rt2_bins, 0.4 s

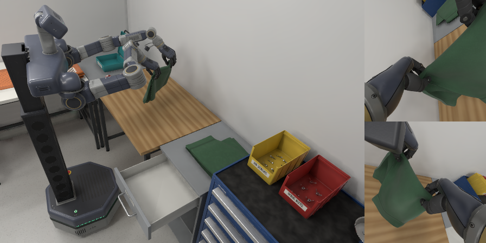R 567 5 1086, 12 10 -99, 93 -37 7, 3, tips 20 45 121, 26 64 126, 5 62 125, -13 58 122, -27 57 109. L 726 106 1087, 26 16 -95, -54 84 -1, 0, tips 23 -46 121, 22 -63 127, 4 -59 125, -12 -54 122, -27 -56 109. Base. Camera 47 -1277 1857, 40 67 -63, 89 -46 8

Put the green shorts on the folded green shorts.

0 127 127 128 128 128 128 255 128 128 128 128 128 128 128 128 128 128 128 128 128 128 128 128 127 128 128 128 128 255 128 128 128 128 128 128 128 128 128 128 129 127 128 128 128 149 44 89
